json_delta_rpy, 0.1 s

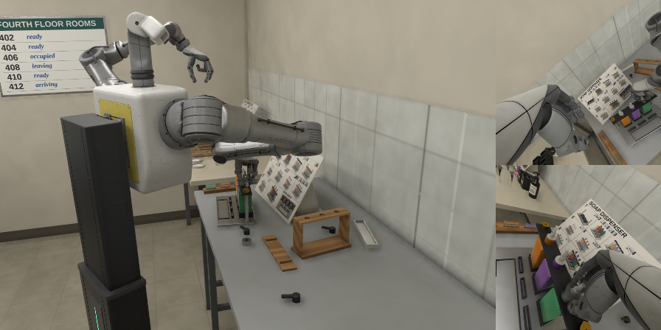R 511 98 1010, 0 -1 -100, 100 8 0, 24, tips 14 25 134, 28 68 136, 7 62 134, -11 46 60. L 532 417 1406, 0 0 -100, -82 57 0, 33, tips 14 -26 134, 25 -75 136, 7 -75 135, -11 -44 71. Base. Camera -466 -1059 1550, 62 73 -30, 75 -66 -3

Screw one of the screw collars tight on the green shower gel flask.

{"right": {"position": {"x": 0.8, "y": 0.2, "z": 0.0}, "rotation": {"roll": 0.0, "pitch": 0.0, "yaw": -0.3}, "index": {"index_x": -0.6, "index_y": 1.1, "index_z": 0.0}, "middle": {"middle_x": -1.2, "middle_y": 1.2, "middle_z": 0.1}}}
